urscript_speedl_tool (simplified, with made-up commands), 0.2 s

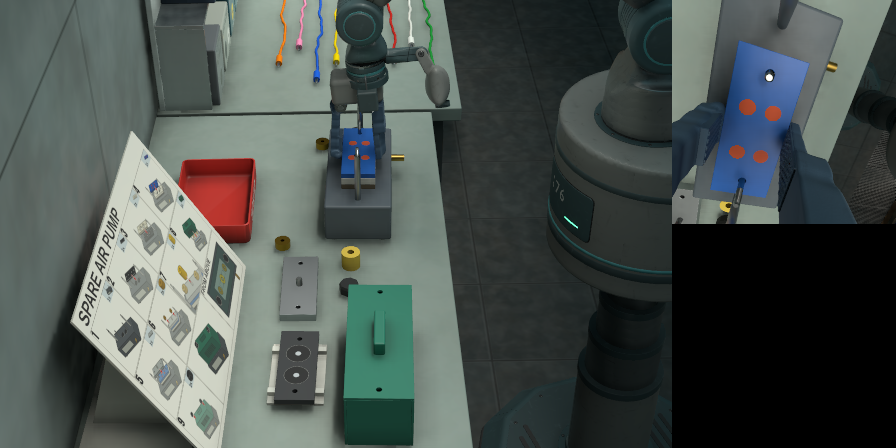R 41 1039 1582, 9 100 -1, 100 -9 -4, 55. Camera 1146, -1 60 80, 100 2 0

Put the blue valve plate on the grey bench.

speedl(in_tool([0.001, 0.005, -0.119, 0.00, 0.00, 0.00]), a=5)
rq_move(128)
